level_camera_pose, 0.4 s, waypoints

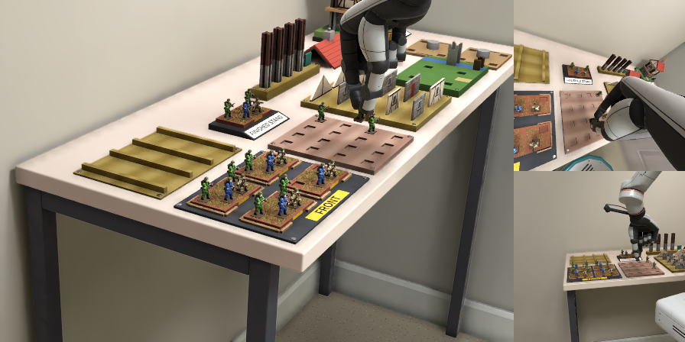R 181 413 1246, 2 100 -3, -35 4 93, 0, tips 22 52 176, 23 80 178, 9 62 97, -14 58 86, -31 57 78. Camera 501, 2 40 92, 100 -5 0
R545603561502600497465504593000t500500500i500500500m500500500r500500500l500500500

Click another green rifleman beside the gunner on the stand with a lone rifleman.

R518604551502600497466504594000t501504499i500497499l501500501
